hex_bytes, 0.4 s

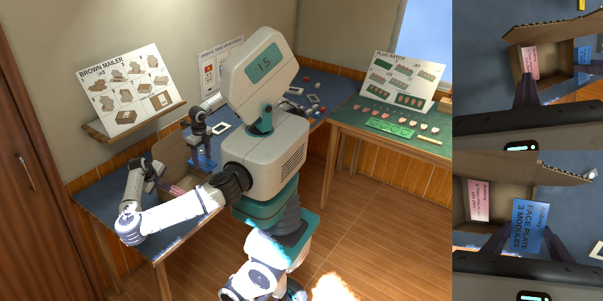R -150 1050 1373, 1 100 0, 60 0 80, 74. L -296 1057 1202, 24 84 48, 51 -53 68, 0. Base. Camera 1167, -2 58 81, 100 4 0

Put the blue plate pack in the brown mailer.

9145449567F380F7D8780800800800800800800FFF800800800
